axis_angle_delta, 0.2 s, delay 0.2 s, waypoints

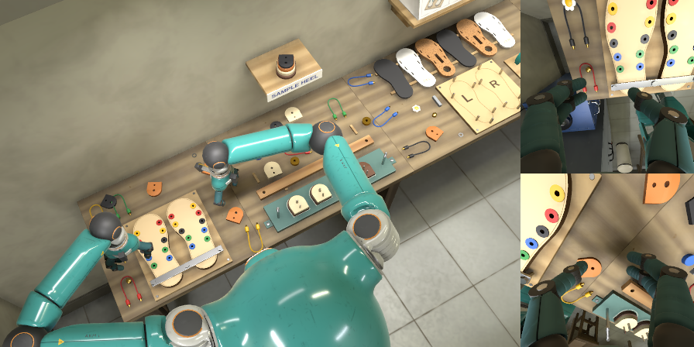R 466 -20 72, 2 -2 -100, 67 -74 2, 56, tips 0 -37 146, 12 36 146, -12 36 147. L 374 302 144, 0 0 -100, -18 -98 0, 59, tips 0 39 146, 12 -37 147, -12 -38 147. Base. Camera -220 137 1475, 44 -17 -88, -47 -88 -6

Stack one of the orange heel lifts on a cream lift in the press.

right position: 0.0 0.1 0.3; gripper: 5.6; thumb: 0.0 0.1 0.0; index: 0.0 0.0 0.0; middle: 0.0 0.0 0.0
left position: 0.0 0.1 0.0; gripper: 5.9; thumb: 0.0 0.0 0.0; index: 0.0 0.0 0.0; middle: 0.0 -0.1 0.0
